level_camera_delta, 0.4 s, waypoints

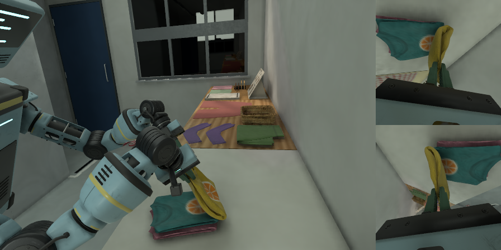R -22 364 608, 31 76 57, -87 47 -15, 8. L -46 363 745, 48 75 -45, 87 -47 14, 7. Base. Camera 556, -2 31 95, 100 7 0

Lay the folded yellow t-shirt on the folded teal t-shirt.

R474517495502500490499 L473516496501500491499 B500500500
